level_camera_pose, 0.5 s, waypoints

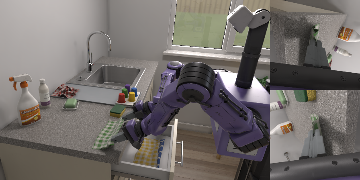R -27 592 967, -82 54 19, 53 84 -12, 2. L -66 592 782, -82 54 19, -53 -84 13, 2. Base. Camera 1555, 2 41 91, 100 -4 0
R493648492418554519553584488002 L483648446418554519447416513002 B500500500

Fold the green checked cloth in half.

R501653490418554519553584488003 L491653444418554519447416513000
